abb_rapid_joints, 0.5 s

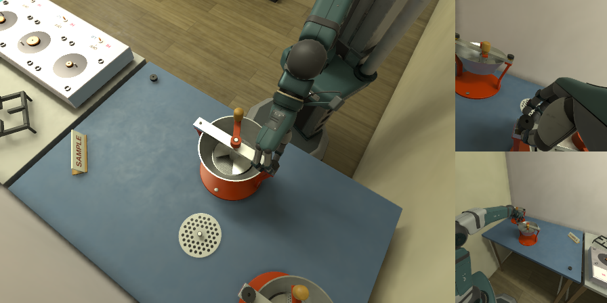R joints -29 9 96 28 28, 567 317 193, 6 35 -93, 99 12 11, 21, tips 7 28 123, 23 63 125, 3 64 125. Torso joints 474. Camera 798 433 741, -26 -34 -90, -83 56 3
MoveAbsJ [-29.2,9.0,96.0,27.9,27.9], vmax, fine, tool0;
g_MoveTo 20.7;
Set_thumb [6.5,28.2,122.9];
Set_index [23.0,63.4,125.0];
Set_middle [2.9,64.5,125.5];
Set_torso [473.6];

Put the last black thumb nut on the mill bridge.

MoveAbsJ [-29.1,9.1,96.2,27.6,27.8], vmax, fine, tool0;
g_MoveTo 32.8;
Set_thumb [14.8,22.6,124.5];
Set_index [21.3,70.2,125.0];
Set_middle [3.8,70.6,124.6];
